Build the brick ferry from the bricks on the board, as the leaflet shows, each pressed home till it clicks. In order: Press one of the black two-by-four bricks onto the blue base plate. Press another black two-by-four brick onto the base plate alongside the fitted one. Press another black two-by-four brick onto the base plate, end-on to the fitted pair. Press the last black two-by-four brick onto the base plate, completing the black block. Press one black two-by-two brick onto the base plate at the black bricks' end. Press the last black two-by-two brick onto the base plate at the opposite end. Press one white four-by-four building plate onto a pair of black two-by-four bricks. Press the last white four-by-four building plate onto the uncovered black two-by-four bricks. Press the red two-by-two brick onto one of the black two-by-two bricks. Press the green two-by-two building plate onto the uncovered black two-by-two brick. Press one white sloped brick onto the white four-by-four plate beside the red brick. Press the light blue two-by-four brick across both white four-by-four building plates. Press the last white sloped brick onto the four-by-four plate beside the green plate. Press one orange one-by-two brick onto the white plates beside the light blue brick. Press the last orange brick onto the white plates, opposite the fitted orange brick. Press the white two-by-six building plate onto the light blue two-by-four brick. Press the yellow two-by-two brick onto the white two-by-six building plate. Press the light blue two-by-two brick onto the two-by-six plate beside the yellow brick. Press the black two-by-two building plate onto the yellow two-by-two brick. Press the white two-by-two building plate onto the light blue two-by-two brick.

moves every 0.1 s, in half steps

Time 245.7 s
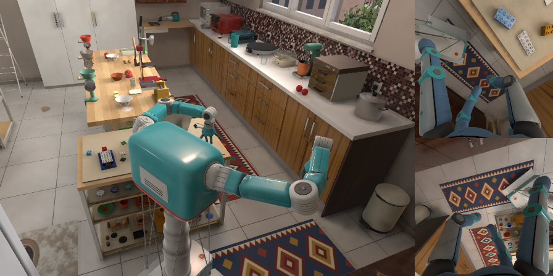C534 R626718482500600500420500561018t500485623i595500610m500516623r404500608e591677418 L512753604501600501459500591016t500514623i594500611m500485623r405500610e443704629

R494514482e499516498 L500516484e506524499
R504538502e504534502 L502536503e497538502
R506552518e508546507 L499554510e495548503
R499548503e505542504 L495550499e499548503
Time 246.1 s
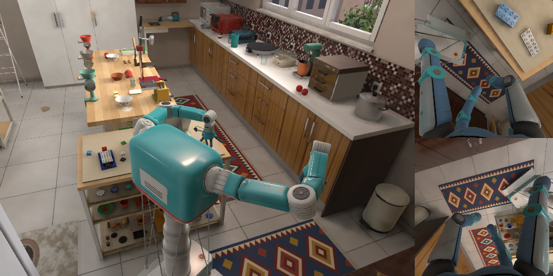C534 R626725482500600499421500561018t500484623i595500610m500516623r404500608e591683418 L512760603501600500460500591016t500514623i594500611m500485623r405500610e444712630

R496540486e496530498 L498538489e504542502
R498538489e494526497 L504538495e507540500
R501540497e494528497 L505542501e505540501
R499544498e495530499 L502542499e504544502
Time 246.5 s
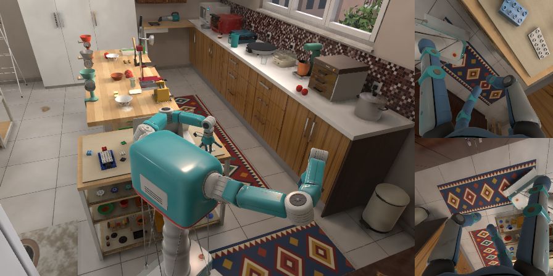C534 R625733480500600500421500561018t500484623i595500610m500516623r404500608e590690417 L512769602501600501459500591016t500514623i594500611m500485623r405500610e445722629

R497544495500502500500e497532499 L500542496500502500500e502546503
R498538497e498532501 L499538498e502542503
R499538498e497530502 L500540500e502542503
R499536498e497530502 L499538498e502544503
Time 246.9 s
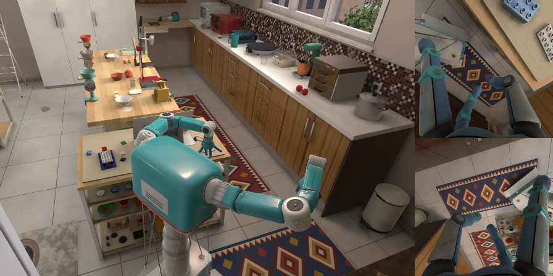C534 R625742479500600500422500562018t500484623i595500610m500516623r404500608e589696417 L512777602501600501460500592016t500514623i594500611m500485623r405500610e445732630

R497528499e497528502 L499528498e503538505
Re498516501 L497512499e502522503
hold
hold
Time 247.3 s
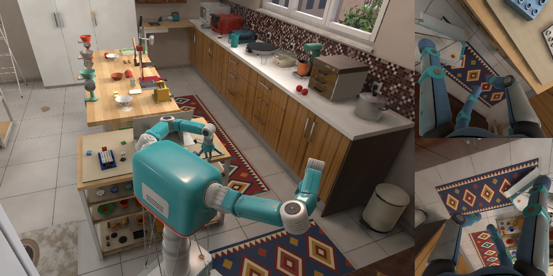C534 R625745479500600500422500562018t500484623i595500610m500516623r404500608e588700417 L512780602502600501461500592016t500514623i594500611m500485623r405500610e446737631

R500504500
R501506502500498500500 L497504499500498500500
hold
R497502499 L497494499
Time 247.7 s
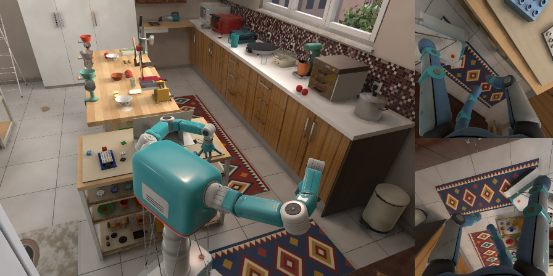C534 R625746479500600500421500562018t500484623i595500610m500516623r404500608e589701417 L512781602501600501460500592016t500514623i594500611m500485623r405500610e446737631

L497484502
L489470509500498500500
L476458519500494500500
L461444532500490500500e455444514
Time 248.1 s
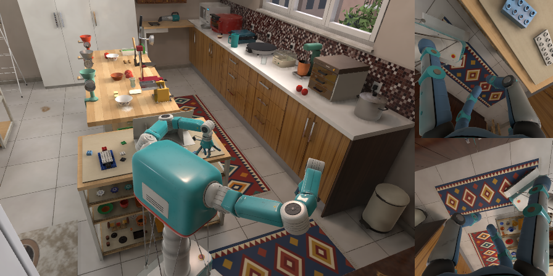C534 R625746479500600500421500562018t500484623i595500610m500516623r404500608e589701417 L509774604501600501458500591016t500514623i594500611m500485623r405500610e443734632

L448434546499488498500e435432515
L440432551499486498500e429444509
L436434553500484500500e426454504
L434436554500482500500e425440498
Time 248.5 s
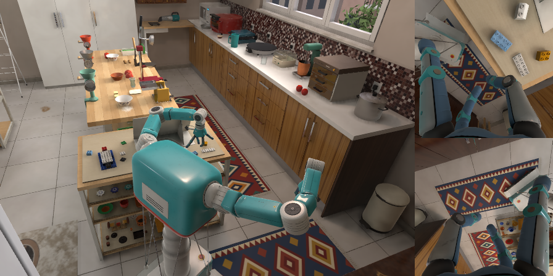C534 R625746479500600500421500562018t500484623i595500610m500516623r404500608e589701417 L497760615502600501449500586016t500514623i594500611m500485623r405500610e428721634

L434436554500482500500e425438490
R499502498 L433438555500482500500e427452487
L433440555500482500500
L431442556500482500500
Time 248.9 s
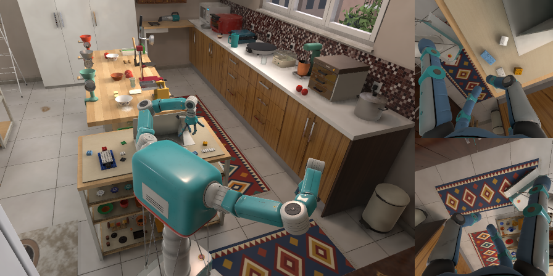C534 R625745479500600500421500562018t500484623i595500610m500516623r404500608e589701417 L485747626502600501439501579016t500514623i594500611m500485623r405500610e412711632

L428446556501480502500
L426448557501478502500
L426450557500478500500
L424454556500476500500
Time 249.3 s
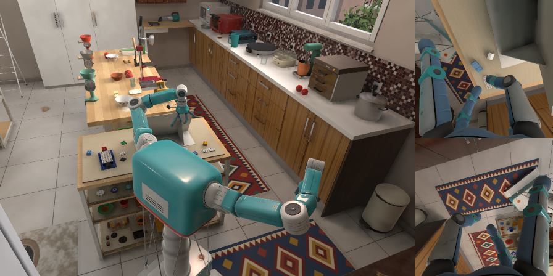C534 R625746479500600500421500562018t500484623i595500610m500516623r404500608e589701417 L468734640502600501426501567016t500514623i594500611m500485623r405500610e400705627

L419460556502474499500
L417466555502472499500
L414472555501470502500
L411478554501468502500
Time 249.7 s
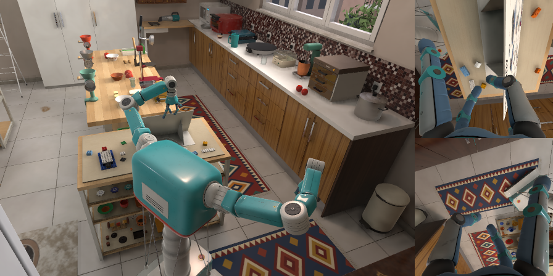C534 R625746479500600500421500562018t500484623i595500610m500516623r404500608e589701417 L450726653502600502414500550016t500514623i594500611m500485623r405500610e390702622

L408486553500466500500
L406494550500464500500
L405500548503464501500
L405508544503464501500
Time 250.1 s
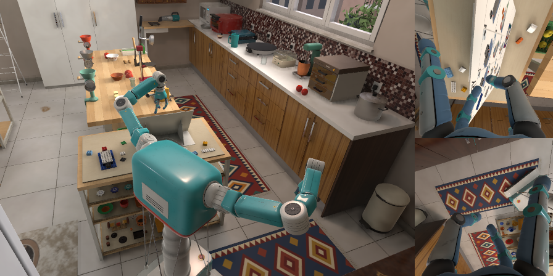C534 R625746479500600500421500562018t500484623i595500610m500516623r404500608e589701417 L431723664501600503403501526016t500514623i594500611m500485623r405500610e383701616

L402514538501464502500
L399520533501464502500
L400526528502464499500
L400530523502466499500
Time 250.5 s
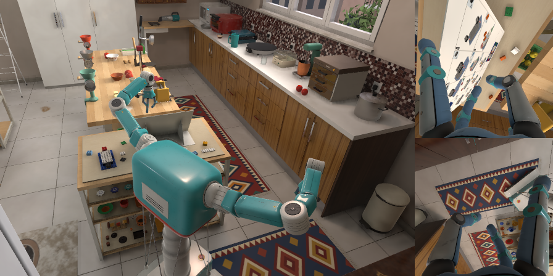C534 R625746479500600500421500562018t500484623i595500610m500516623r404500608e589701417 L409727672500600504400500499016t500514623i594500611m500485623r405500610e377699611

L399534517503468501500
L400538512501470502500
L403542508501470502500
L404548502503472501500
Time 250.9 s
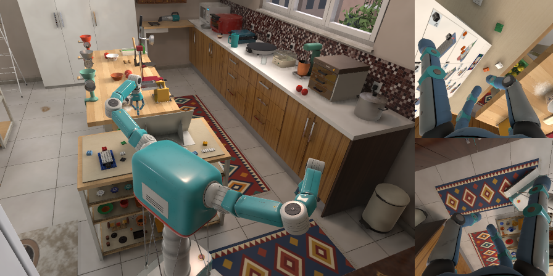C534 R625746479500600500421500562018t500484623i595500610m500516623r404500608e589701417 L388735676499600504403500475016t500514623i594500611m500485623r405500610e372697605

L406552497503474501500
L412558491501474502500
L416566486501474502500
L428574479501476502500
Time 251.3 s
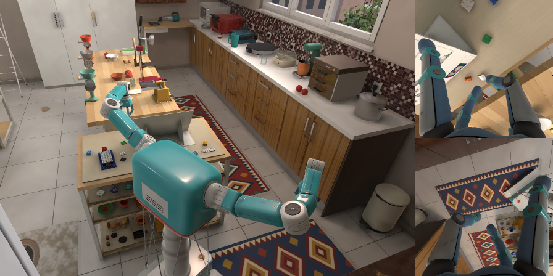C534 R625746479500600500421500562018t500484623i595500610m500516623r404500608e589701417 L368747675498600505410500457016t500514623i594500611m500485623r405500610e369695600

L440582472501476502500e487498478
L457590465501478502500
L472594461502482499500
L487596457500484500500
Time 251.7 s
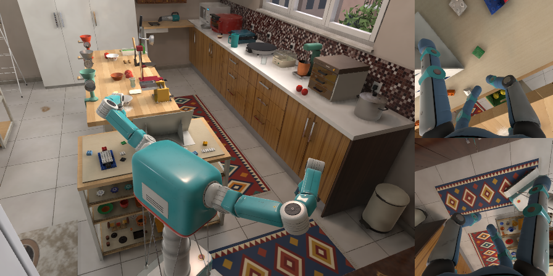C534 R625746479500600500421500562018t500484623i595500610m500516623r404500608e589701417 L358766668497600505418500442016t500514623i594500611m500485623r405500610e367694596

L496598458501486502500
L502588468501490502500
L504572479500494500500
L503550489
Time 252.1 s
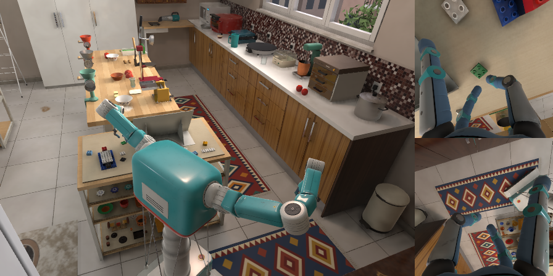C534 R625745479500600500421500562018t500484623i595500610m500516623r404500608e589701417 L358785661495600505423500436016t500514623i594500611m500485623r405500610e367695596

L500532496
L499518498
hold
hold
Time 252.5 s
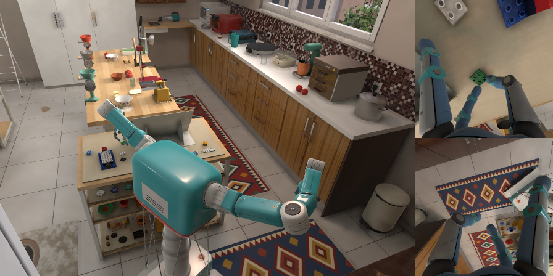C534 R625745479500600500421500562018t500484623i595500610m500516623r404500608e589701417 L358789660496600505424500436016t500514623i594500611m500485623r405500610e367696598

hold
hold
L501500502
hold
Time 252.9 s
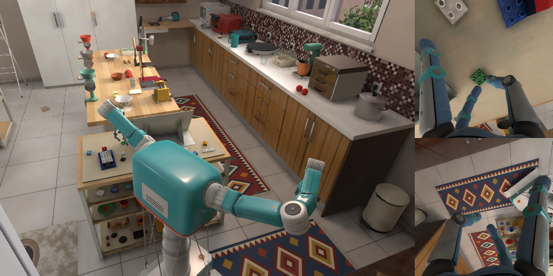C534 R625746479500600500421500562018t500484623i595500610m500516623r404500608e589701417 L358789660496600505424500436016t500514623i594500611m500485623r405500610e367696598

hold
L500502500
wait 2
L505510504
L509520508
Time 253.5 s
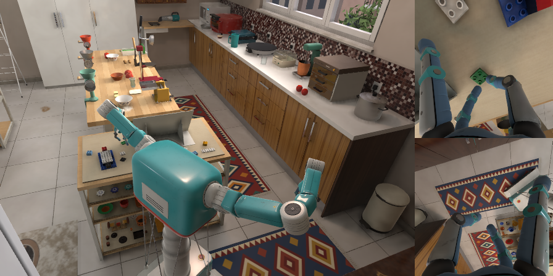C534 R625746479500600500421500562018t500484623i595500610m500516623r404500608e589701417 L359789661496600505424500436016t500514623i594500611m500485623r405500610e367696598

L509528508
L507528508
L502522503
L500516500
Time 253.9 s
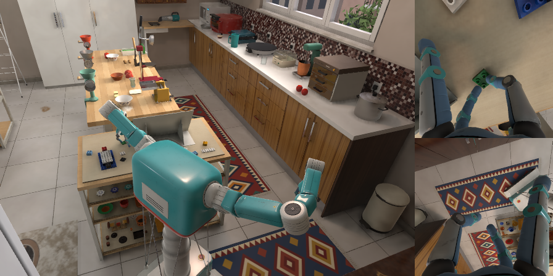C534 R625746479500600500421500562018t500484623i595500610m500516623r404500608e589701417 L361794662496600505423500436016t500514623i594500611m500485623r405500610e368699602

hold
hold
Lt500496500i502500498m500505500r499500499
Lt500495500
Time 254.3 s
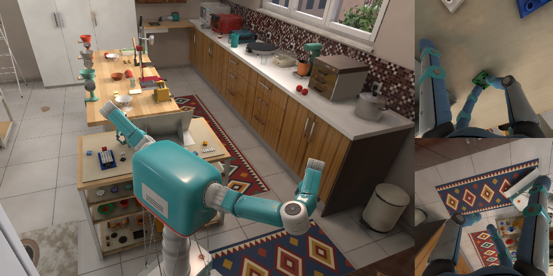C534 R625746479500600500421500562018t500484623i595500610m500516623r404500608e589701417 L360795662496600505424500436012t500513623i594500611m500487624r405500610e368699602

Lt500498499m500502499
Lt500495498i502500498m500507497r499500499
Lt500493497i499500501m500510495r502500502
Li497500503r504500503
Li496500503r505500504
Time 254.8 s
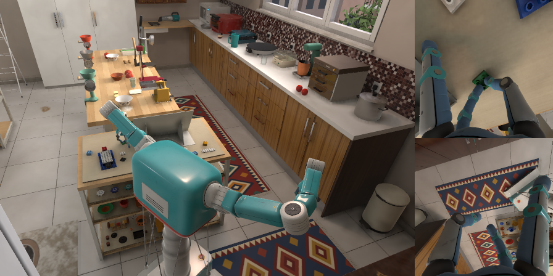C534 R625746479500600500421500562018t500484623i595500610m500516623r404500608e589701417 L360795662496600505424500436008t500510623i591500613m500489623r409500613e368699602

Li496500503r504500503
Li497500502r505500503
L500502500i496500503
L500496500502504499500r504500502
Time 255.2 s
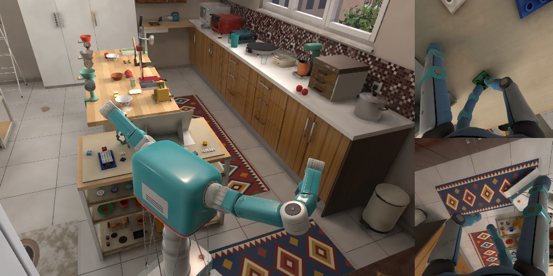C534 R625746479500600500421500562018t500484623i595500610m500516623r404500608e589701417 L361795662496600505423500436007t500510623i587500616m500489623r414500617e368699602

L500486500502508499500i497500502r505500503
L500468500500510500500t500496498i501500499m500506497
L499452498500514500500t500497498i503500498r501500501
L499436498500516500500i502500498r498500499e488478468
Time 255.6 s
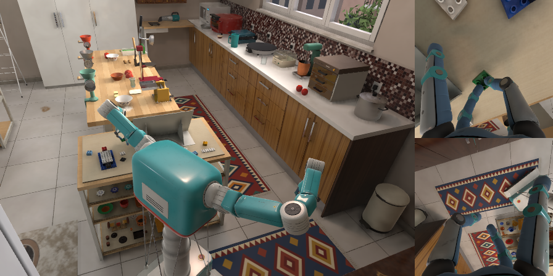C534 R625746479500600500421500562018t500484623i595500610m500516623r404500608e589701417 L361787662496600506418500443007t500510623i587500616m500489623r418500619e367696599

L497426499500516500500i501500499r497500498e486480464
L499440498500512500500i501500499
L500462500500506500500i499500500r498500499
L500484500
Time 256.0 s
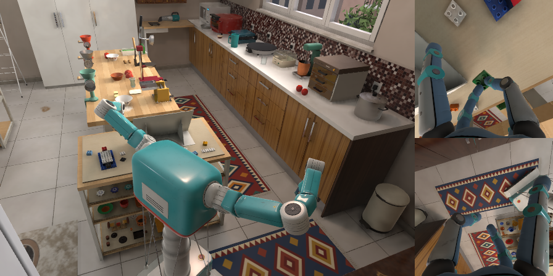C534 R625746479500600500421500562018t500484623i595500610m500516623r404500608e589701417 L361775662497600507414500449007t500510623i587500616m500489623r414500617e365693593

L498498501500502500500
hold
Lr499500499
L499502498
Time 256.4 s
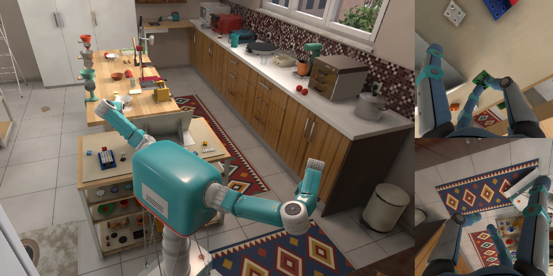C534 R625746479500600500421500562018t500484623i595500610m500516623r404500608e589701417 L361775662497600506413500450007t500510623i586500616m500489623r414500616e365693593

hold
R497502499 L498502501 B499499504
B494499516
L499502498 B488499534
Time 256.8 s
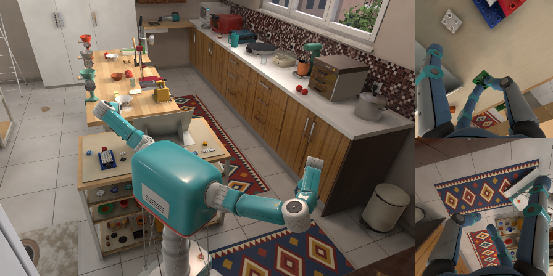C534 R625746484500600500419500558018t500484623i595500610m500516623r404500608e590701419 L354775657496600506415500447007t500510623i586500616m500489623r413500616e363693590

R496500498 L493500492 B482500545
L495502496 B478501553
R500502504 B477502562
L497502499500498500500 B477503566
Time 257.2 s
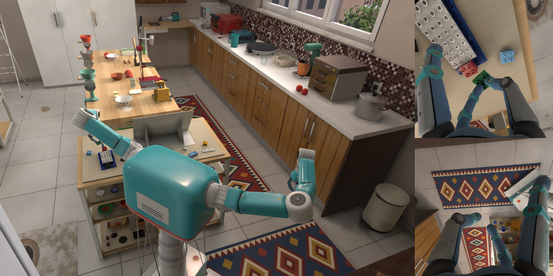C534 R620745500500600500411500545018t500484623i595500610m500516623r404500608e597702430 L325775628495600506425500434007t500510623i586500616m500489623r413500616e346693565

B479504563
B483505557
B489507546
L504500502 B496508530
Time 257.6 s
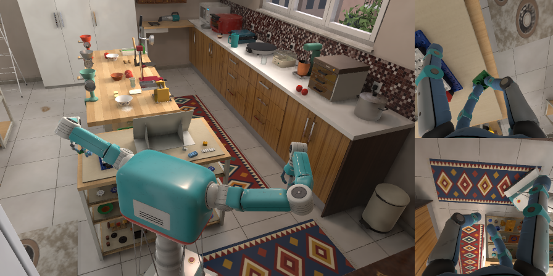C534 R615745511500600500406500534018t500484623i595500610m500516623r404500608e601702441 L307775604495600505434501425007t500510623i586500616m500489623r413500616e335693542

R503506501
R507506500 L509502508498502501500
R507506500
L500500500
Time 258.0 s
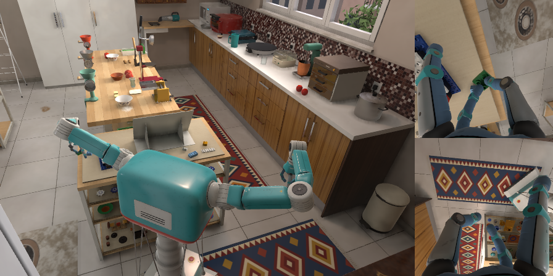C534 R616746514500600500406500533018t500484623i595500610m500516623r404500608e602701444 L307775603495600505434500425007t500510623i586500616m500489623r413500616e334693539

hold
hold
hold
hold
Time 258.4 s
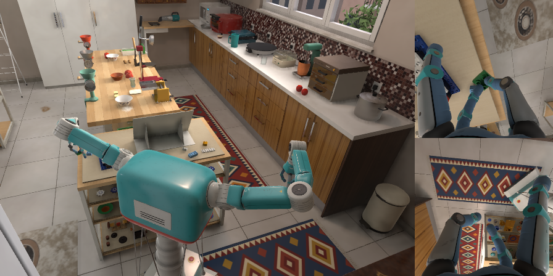C534 R616745514500600500406500533018t500484623i595500610m500516623r404500608e602701444 L306775603495600504434500425007t500510623i586500616m500489623r413500616e334693539

hold
L512502497500504500500 B500500500
L529502497500510500500
L552500493500516500500
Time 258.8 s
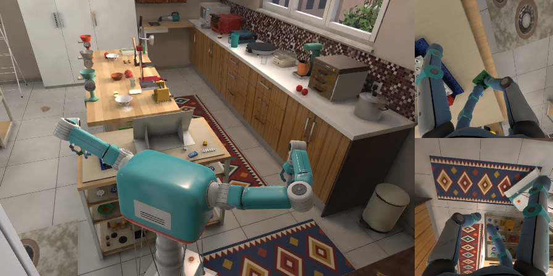C534 R616745514500600500406500533018t500484623i595500610m500516623r404500608e602701444 L310775602495600505430500428007t500510623i586500616m500489623r413500616e334692538

L573500490500520500500
L589500485498522501500
L601502483498522501500
L607502484500522500500e505486476
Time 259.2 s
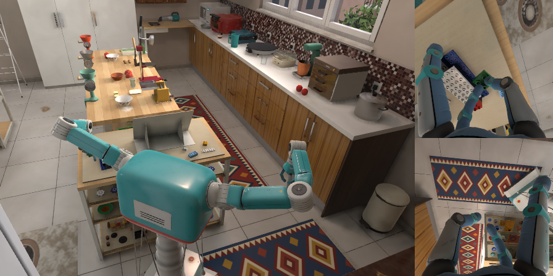C534 R615745514500600500406500533018t500484623i595500610m500516623r404500608e602701444 L330775598495600505420499441007t500510623i586500616m500489623r413500616e335688533

L607502484500524500500e503492482
L596502486500524500500e501494490
L581508488500522500500
L558536492500516500500
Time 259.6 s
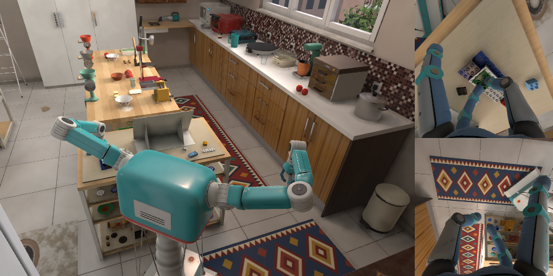C534 R615745514500600500406500533018t500484623i595500610m500516623r404500608e602701444 L349776595496600507411499455007t500510623i586500616m500489623r413500616e336686531

L536562495499510498500
L520546498499506498500
L507518500
hold
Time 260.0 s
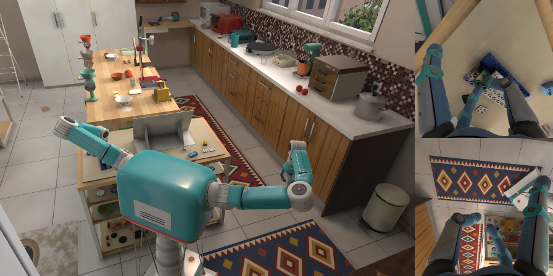C534 R615745514500600500406500533018t500484623i595500610m500516623r404500608e602701444 L352784594497600506409500458007t500510623i586500616m500489623r413500616e335688536

hold
hold
hold
hold
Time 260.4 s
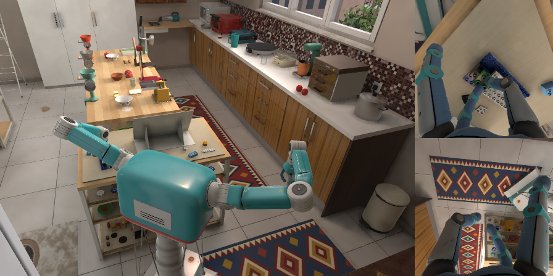C534 R615745514500600500406500533018t500484623i595500610m500516623r404500608e602701444 L352784594497600506409500458007t500510623i586500616m500489623r413500616e335688536

hold
L502502503
hold
hold
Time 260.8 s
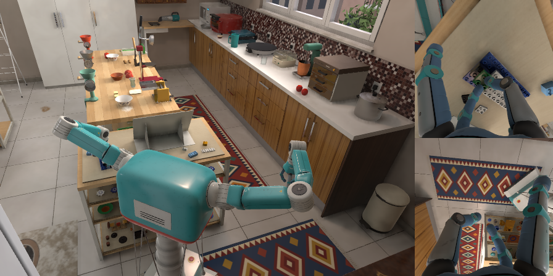C534 R615745514500600500406500533018t500484623i595500610m500516623r404500608e602701444 L352784594497600506409500458007t500510623i586500616m500489623r413500616e335689536

hold
L511500498499498503500
L517502497
L512512497
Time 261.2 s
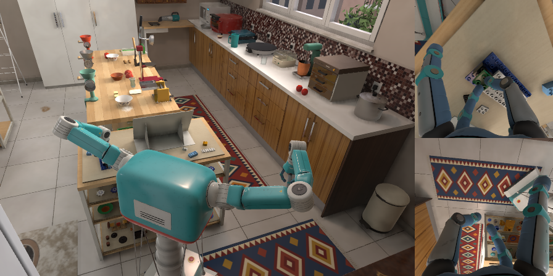C534 R615745514500600500406500533018t500484623i595500610m500516623r404500608e602701444 L354784594496600506410499457007t500510623i586500616m500489623r413500616e335689537

L504522500
L503520501
L501512502
L501506502
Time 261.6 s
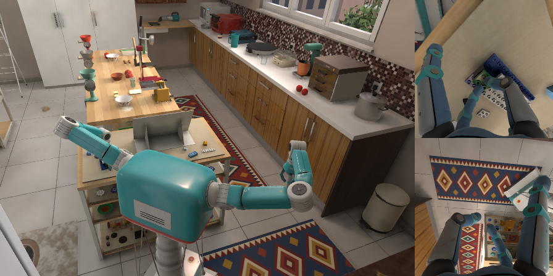C534 R615745514500600500406500533018t500484623i595500610m500516623r404500608e602701444 L354787594496600506410499457007t500510623i586500616m500489623r413500616e335690539

hold
hold
hold
L501508502500502500500
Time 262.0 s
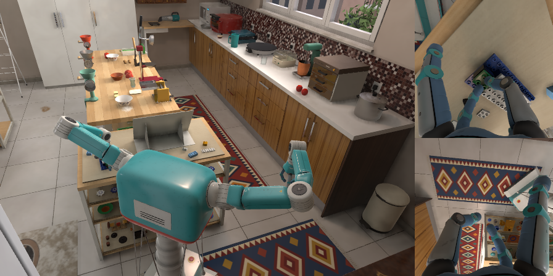C534 R615745514500600500406500533018t500484623i595500610m500516623r404500608e602701444 L354787594496600506409499458007t500510623i586500616m500489623r413500616e335690539

L501514502
L501518502
L500524500
L500522500
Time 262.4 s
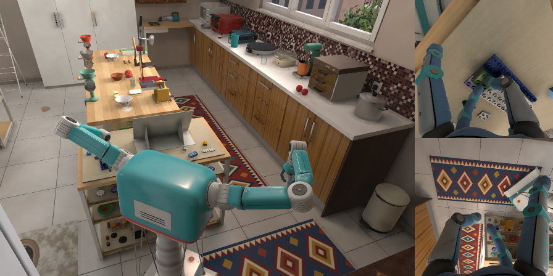C534 R616745514500600500406500533018t500484623i595500610m500516623r404500608e602701444 L354789594496600507409499458008t500511623i586500616m500490622r413500616e335690540

Lt500495498i500500501m500506497r502500501
Li498500501m500507497r503500502
Lt500494498i496500502m500508497r504500502
Li497500502r503500502
